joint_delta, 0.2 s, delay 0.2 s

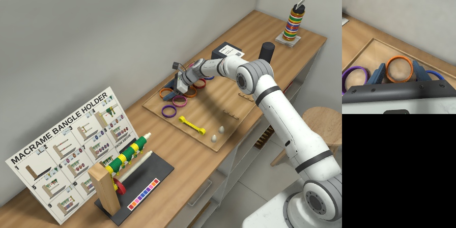R joints 9 70 59 -118 -44 -105, 848 16 23, 43 56 -71, 79 -61 0, 68. Torso joints 518. Base. Camera 15 547 1015, 54 -36 -76, -56 -83 0

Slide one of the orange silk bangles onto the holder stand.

R500484506491495513490 B500500500
